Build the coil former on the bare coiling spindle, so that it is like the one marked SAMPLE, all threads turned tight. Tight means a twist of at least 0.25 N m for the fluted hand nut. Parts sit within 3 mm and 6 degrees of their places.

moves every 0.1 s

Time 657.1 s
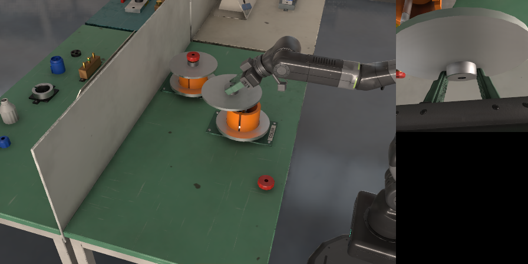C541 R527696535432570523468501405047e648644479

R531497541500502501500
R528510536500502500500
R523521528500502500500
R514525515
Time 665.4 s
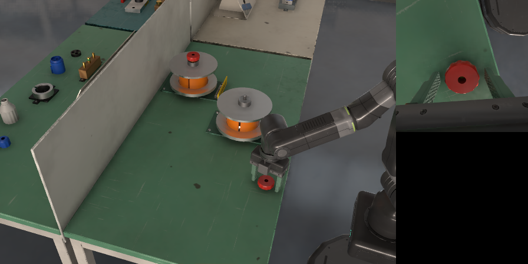C541 R556755479500600500583500444074e634648470

R501499500500500500460
hold
R501499501500500500460
R501499501500500500490
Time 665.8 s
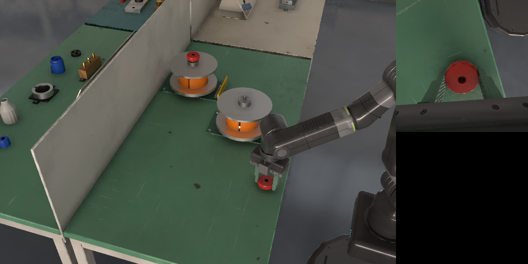C541 R556754479500600500583500444051e634648470

R501500500500500500490
R501500500500500500490
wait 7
R501487500
R500473501500499500500
R499461506500493501500
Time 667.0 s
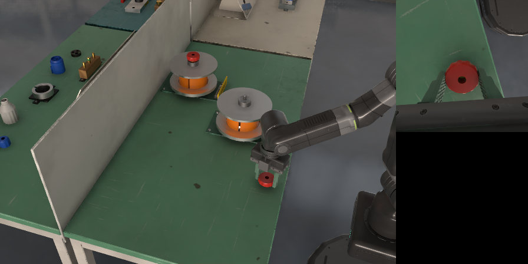C541 R556749479500600500583500444051e637647470

R498456513500486500500
R496453524500481500500
R495454533500477500500
R494456539500474500500
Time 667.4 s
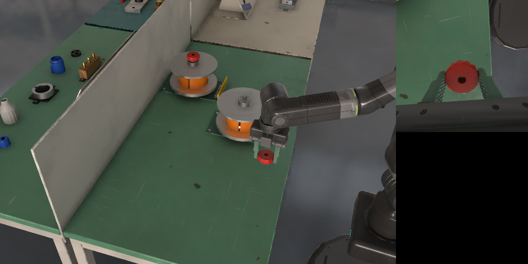C541 R554730489500600500595500468051e641646473

R493459542500473500500
R492463545500472500500
R492466547500471500500
R492468549501470500500
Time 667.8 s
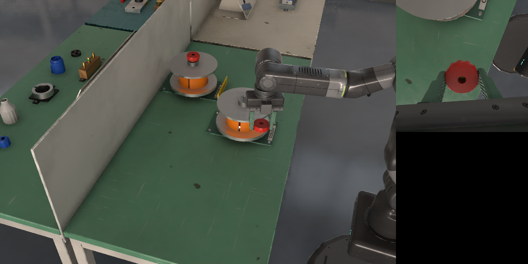C541 R550714507500600499600500508051e637647478

R491470551501470500500
R491475552501471500500
R491480554500472500500
R491487556500473500500
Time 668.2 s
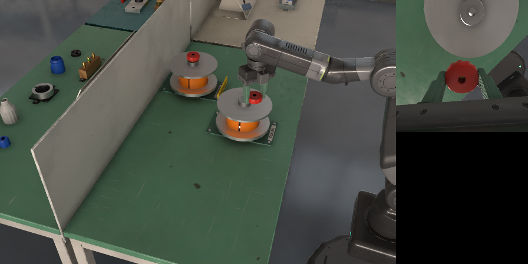C541 R546703530500600499587500549051e627651486

R491496555500474500500
R493511547500477501500
R495523536501481501500
R498525520501488500500
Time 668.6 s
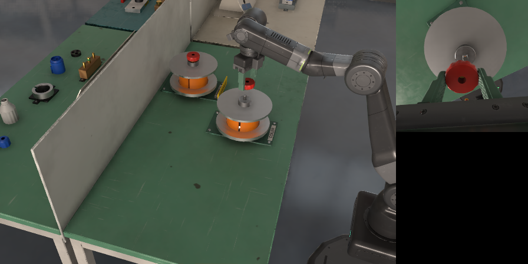C541 R542705549500600499568501573051e617657497

R499521506501494500500
R501512500
hold
hold
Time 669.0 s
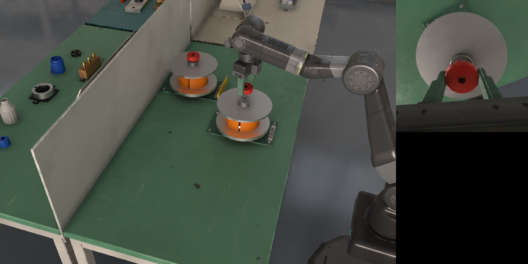C541 R542713552500600500562500579051e616658497

hold
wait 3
R500499498
hold
hold
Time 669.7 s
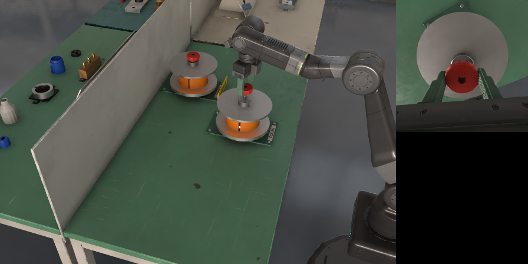C541 R541713552500600500562500578051e616658497

hold
R502504499
R502509499
R502510499
R501509499
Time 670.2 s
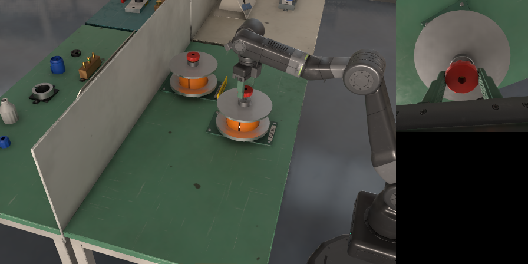C541 R542716552500600500562500578051e617658497

R501508499
R501508499
R501504499
hold
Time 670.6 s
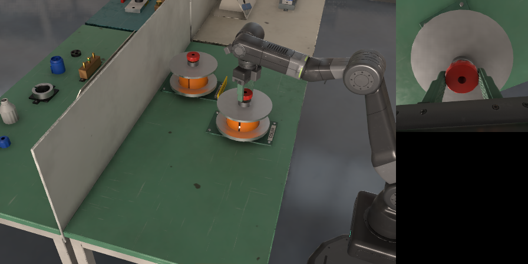C541 R542719552500600500562500578051e617657497

hold
R501501498499524500500
R501501498499549500500
R500501498499561500500
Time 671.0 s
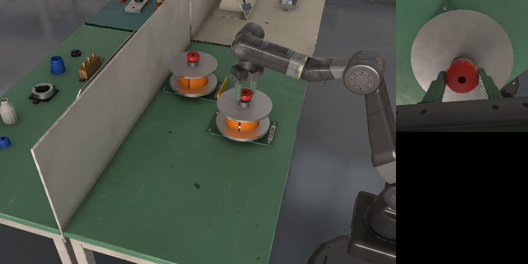C541 R542719552500600500590500544051e617658497

R500501499499562500500
R500501499499562500500
R500501499500562501500
R500501500500562501500
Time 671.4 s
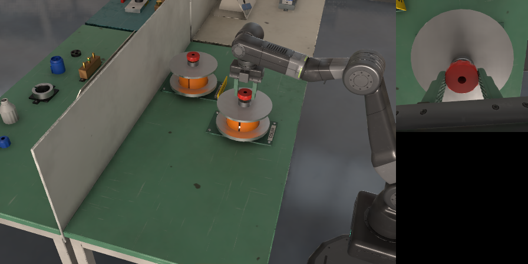C541 R541719552500600500590500456051e616658497

R500501500500562501500
R500501500500562501500
R500500500500562501500
R500500501500562501500
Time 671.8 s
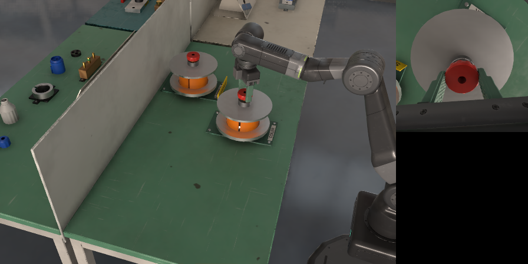C541 R541719552500600500522500402051e616658497

R501500501500561500500
R501500501501561500500
R501500501501562500500
R502500501501562500500
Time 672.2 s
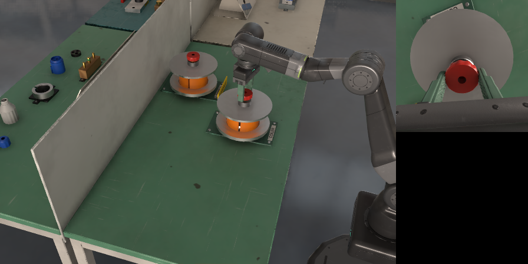C541 R541719552500600500437500422051e616658497

R502500501501561500500
R502500501501561500500
R502500500501562500500
R503500500500562500500
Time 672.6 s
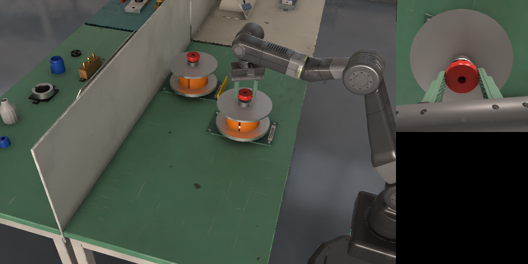C541 R542719552500600500400500501051e616658497

R503500500500561500500
R503500500500561499500
R503500499500562499500
R502500499500562499500
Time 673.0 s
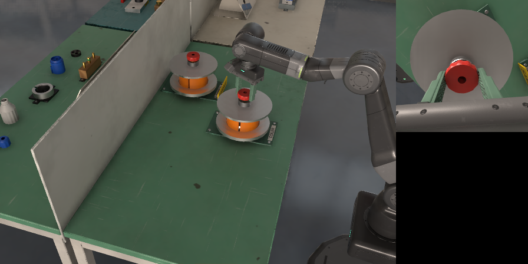C541 R542719552500600500438500579051e617658497

R502500499500561499500
R502500498500561499500
R502499498500557500500
R502499498500537500500
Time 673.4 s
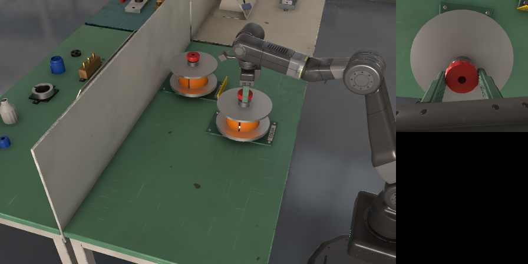C541 R542719552500600500517500599051e617657497

hold
hold
R502499499499500500500
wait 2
R502500498499500500512
hold
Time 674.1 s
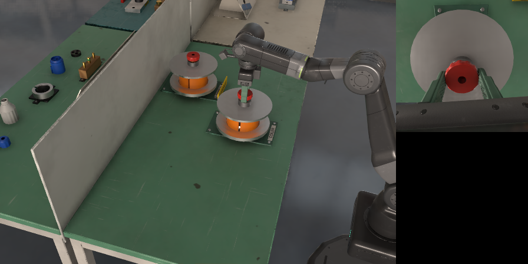C541 R542719552500600500523500597051e617657497

hold
hold
R501499500500495500500
R500499500500474500500
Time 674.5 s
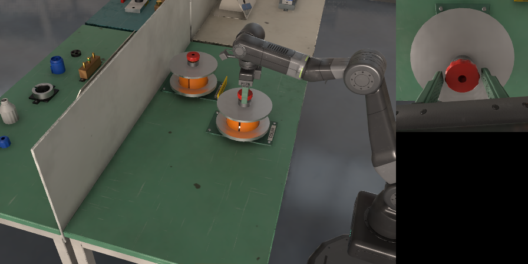C541 R542719552500600500516500599063e617657497

R501499500500452500500
R501499500500442500500
R501499501500440500500
R500499500500439500500
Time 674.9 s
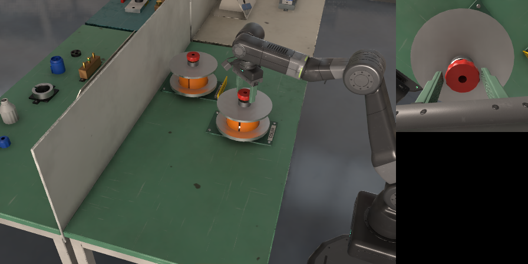C541 R542719552500600500437500578063e617658497

R500500500500439500500
R500499500500439500500
R501499500500439500500
R501499500500439500500
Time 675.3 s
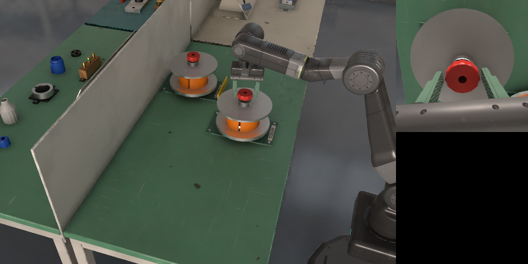C541 R542719552500600500400500499063e616658497

R500499499500439500500
R500499499500439500500
R500499499500439500500
R501499499500439500500
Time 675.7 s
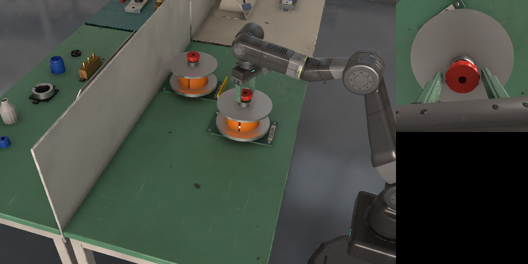C541 R542719552500600500438500421063e616658497

R501500499500439500500
R501500499500439500500
R500499499500439500500
R500499499500439500500
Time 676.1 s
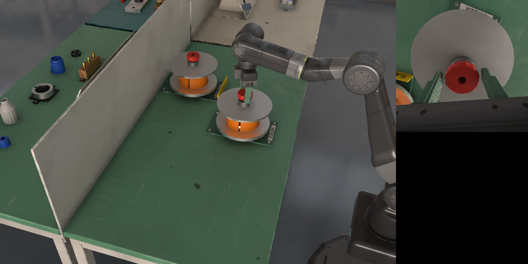C541 R541719552500600500523500403063e616658497

R501499499500439500500
R501499500500439500500
R501499500500439500500
R501500499500440500500
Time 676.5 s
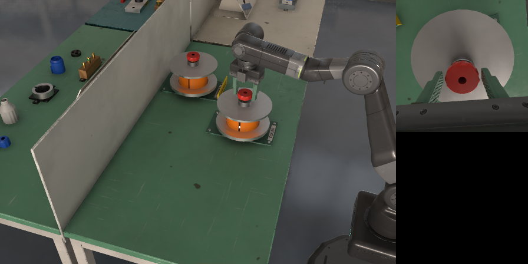C541 R542719552500600500590500457063e616658497

R501499499500444501460
R501499499500464501460
R501499500500486500460
R501500500500498500460
